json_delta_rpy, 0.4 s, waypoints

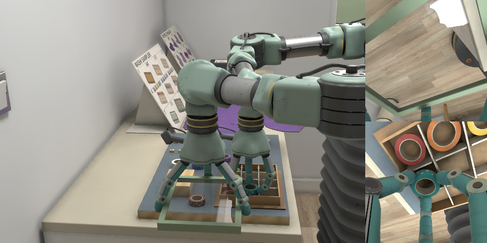R 426 86 66, 0 0 -100, -87 -49 0, 34, tips 0 -25 147, 20 12 146, -23 13 146. L 537 279 134, 0 0 -100, -10 -99 0, 142, tips 0 93 139, 82 -48 138, -82 -48 138. Base. Camera 529 1103 578, 5 -95 -32, -100 -4 -4

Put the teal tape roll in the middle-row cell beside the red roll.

{"right": {"position": {"x": 1.9, "y": -0.7, "z": -1.6}, "grip": 0.14, "thumb": {"thumb_x": 0.0, "thumb_y": 0.4, "thumb_z": -0.4}, "index": {"index_x": -0.5, "index_y": -0.5, "index_z": -0.5}, "middle": {"middle_x": 0.4, "middle_y": -0.5, "middle_z": -0.5}}, "left": {"position": {"x": -0.1, "y": 0.2, "z": 0.0}, "thumb": {"thumb_x": -1.0, "thumb_y": -2.1, "thumb_z": 1.1}, "index": {"index_x": -6.4, "index_y": 2.1, "index_z": 3.2}, "middle": {"middle_x": 6.2, "middle_y": 1.9, "middle_z": 3.2}}}
